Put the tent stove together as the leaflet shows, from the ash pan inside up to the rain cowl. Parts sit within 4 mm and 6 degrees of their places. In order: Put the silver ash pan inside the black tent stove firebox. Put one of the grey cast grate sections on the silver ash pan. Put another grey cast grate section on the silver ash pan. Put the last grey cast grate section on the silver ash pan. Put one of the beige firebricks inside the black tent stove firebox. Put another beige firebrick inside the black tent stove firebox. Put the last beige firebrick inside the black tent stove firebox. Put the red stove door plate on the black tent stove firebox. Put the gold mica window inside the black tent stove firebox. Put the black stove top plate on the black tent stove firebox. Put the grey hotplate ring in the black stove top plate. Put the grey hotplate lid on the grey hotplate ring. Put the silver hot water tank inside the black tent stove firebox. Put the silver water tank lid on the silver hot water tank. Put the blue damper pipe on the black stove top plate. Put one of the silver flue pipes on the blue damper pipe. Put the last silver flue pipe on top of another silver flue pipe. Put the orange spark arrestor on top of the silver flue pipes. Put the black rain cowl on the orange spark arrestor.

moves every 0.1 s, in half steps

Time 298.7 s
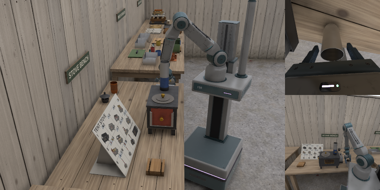C526 R555723716533594509476500597068e557586688

R502502499500500500500
R500500500
R500500500500500500460
R500500500500500500460
R500500500500500500490
R500500500500500500490
R500496500500500500490
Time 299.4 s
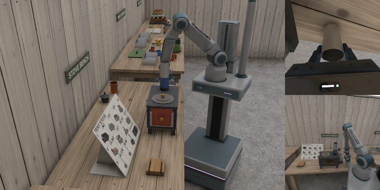C526 R555723716533594509476500597059e557586688

R500472500
R500442500
R500406497
R500380497
R498368494
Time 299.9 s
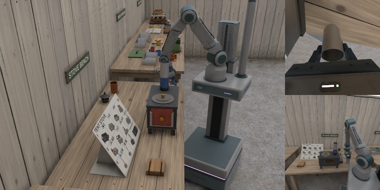C526 R555705715533594508476500597059e572573688

R497366490
R492364483
R493366478502502499500
R489368470
R486368463499502498500
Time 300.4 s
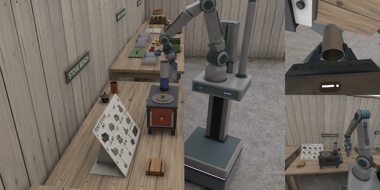C526 R553670710533594509477499597059e601559695

R481370454499502498500
R479376448500504500500
R474380439502504499500
R473384430499506498500
R468392421499506498500
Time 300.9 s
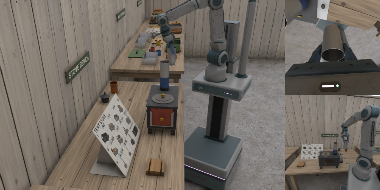C526 R547637696534594507480500598059e611556699

R466398415500506500500
R462404407500506500500
R463412405500508500500
R466436409500506500500
R469464420499504498500
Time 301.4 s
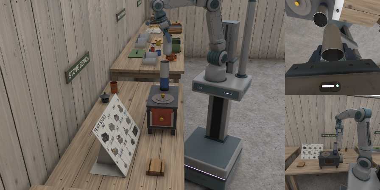C526 R538613673534594506486499599059e603559690

R476504440499504498500
R483536462
R492544481
R499538493
R499522498
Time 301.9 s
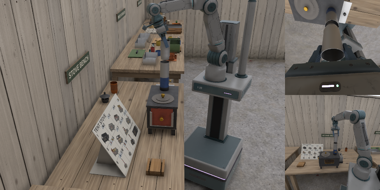C526 R534619664535594505488500599059e598561685

hold
R500500500
hold
R501500502
R498502504
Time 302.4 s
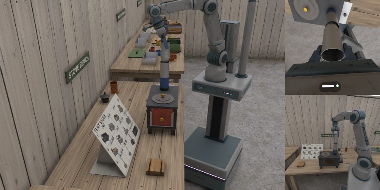C526 R534620664535594504488500599059e598561685

R498506504
R500510503
R500510503
R500510500
R500510500
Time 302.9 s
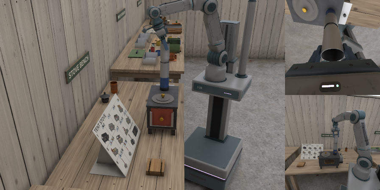C526 R534623665535594504488500599059e598562685

R500510500
R500510500
R500510500
R500510500
R500510500
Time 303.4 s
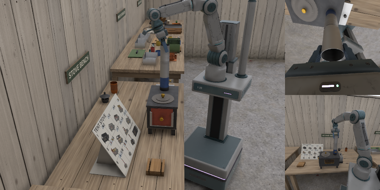C526 R534626664535594504488500599059e598562684

R500510500
R500510500
R500508500
R500504500
hold
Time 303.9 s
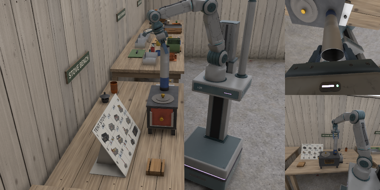C526 R534628664535594505488500599059e597562684

hold
R500500500
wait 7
R500500500500500500511
hold
hold
hold
hold
R500498500
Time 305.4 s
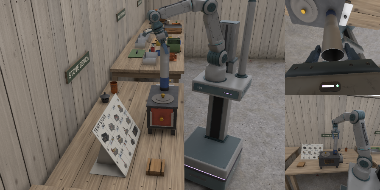C526 R534628664535594505488500599070e597562684

R500492500
R500468500
R500446500
R495430504
R486432508500500503500
